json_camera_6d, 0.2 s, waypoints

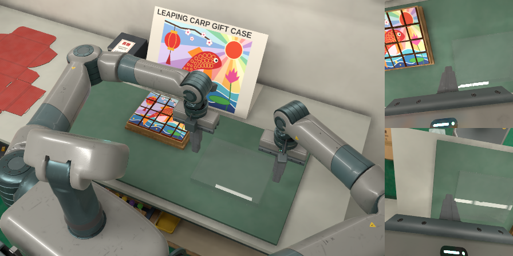R 250 145 1261, 1 66 75, -90 -32 29, 0. L 12 61 1338, 1 66 75, 90 32 -29, 0. Base. Camera 1921, -1 -66 -75
{"right": {"position": [0.250, 0.145, 1.261], "rotation": [-0.427, 0.680, -0.595, -0.904, -0.315, 0.289], "gripper": 0.000}, "left": {"position": [0.012, 0.061, 1.338], "rotation": [0.427, -0.684, 0.592, 0.904, 0.317, -0.286], "gripper": 0.000}, "base": [0.000, 0.000, 0.000]}

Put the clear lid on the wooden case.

{"right": {"position": [0.249, 0.151, 1.269], "rotation": [-0.428, 0.680, -0.595, -0.904, -0.316, 0.289], "gripper": 0.000}, "left": {"position": [0.012, 0.067, 1.344], "rotation": [0.427, -0.684, 0.592, 0.904, 0.317, -0.286], "gripper": 0.000}, "base": [0.000, 0.000, 0.000]}
